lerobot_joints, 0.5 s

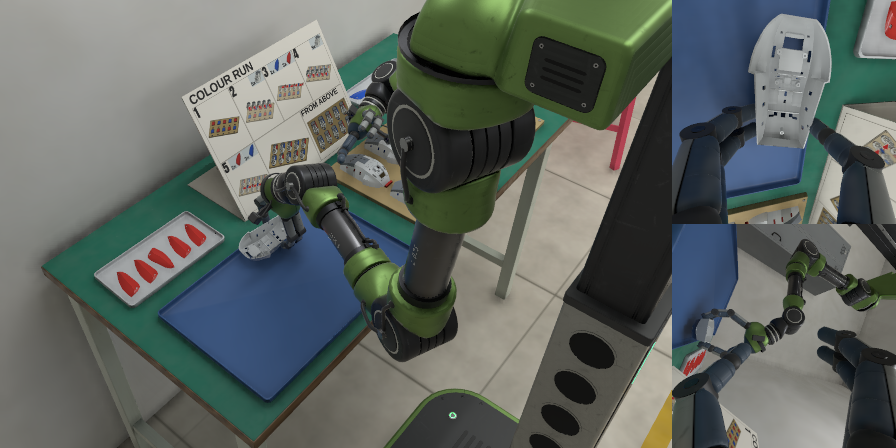R joints 18 28 46 62 -102 -151, 514 -156 149, -44 88 18, -43 -39 81, 73, tips 0 -46 146, 12 45 147, -12 45 147. L joints -22 -1 97 -17 -47 -155, 546 60 37, 20 -5 -98, 98 -7 21, 51, tips 0 34 146, 12 -34 147, -12 -33 147. Torso joints 680. Base. Camera -189 753 1050, 45 -55 -70, -77 -64 0
{"right_j1.pos": 17.6, "right_j2.pos": 27.5, "right_j3.pos": 45.9, "right_j4.pos": 61.8, "right_j5.pos": -102.1, "right_j6.pos": -150.6, "right_grip.pos": 58, "right_thumb_x.pos": 0.0, "right_thumb_y.pos": -46.0, "right_thumb_z.pos": 145.5, "right_index_x.pos": 11.5, "right_index_y.pos": 44.5, "right_index_z.pos": 146.6, "right_middle_x.pos": -11.5, "right_middle_y.pos": 44.6, "right_middle_z.pos": 146.6, "left_j1.pos": -22.3, "left_j2.pos": -0.7, "left_j3.pos": 97.1, "left_j4.pos": -17.5, "left_j5.pos": -46.8, "left_j6.pos": -155.0, "left_grip.pos": 40, "left_thumb_x.pos": 0.0, "left_thumb_y.pos": 34.1, "left_thumb_z.pos": 146.0, "left_index_x.pos": 11.5, "left_index_y.pos": -34.1, "left_index_z.pos": 146.7, "left_middle_x.pos": -11.5, "left_middle_y.pos": -33.5, "left_middle_z.pos": 146.9, "t1.pos": 679.8, "forward.pos": 0.0, "left.pos": 0.0, "turn_left.pos": 0.0}

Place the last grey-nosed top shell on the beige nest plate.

{"right_j1.pos": 17.6, "right_j2.pos": 27.5, "right_j3.pos": 45.9, "right_j4.pos": 61.8, "right_j5.pos": -102.1, "right_j6.pos": -150.6, "right_grip.pos": 59, "right_thumb_x.pos": 0.0, "right_thumb_y.pos": -46.8, "right_thumb_z.pos": 145.4, "right_index_x.pos": 11.5, "right_index_y.pos": 44.8, "right_index_z.pos": 146.6, "right_middle_x.pos": -11.5, "right_middle_y.pos": 44.5, "right_middle_z.pos": 146.5, "left_j1.pos": -22.4, "left_j2.pos": -0.7, "left_j3.pos": 97.7, "left_j4.pos": -17.4, "left_j5.pos": -47.3, "left_j6.pos": -155.1, "left_grip.pos": 25, "left_thumb_x.pos": 0.0, "left_thumb_y.pos": 8.7, "left_thumb_z.pos": 138.3, "left_index_x.pos": 11.5, "left_index_y.pos": -11.0, "left_index_z.pos": 140.6, "left_middle_x.pos": -11.5, "left_middle_y.pos": -11.2, "left_middle_z.pos": 140.4, "t1.pos": 679.8, "forward.pos": 0.0, "left.pos": 0.1, "turn_left.pos": 0.0}
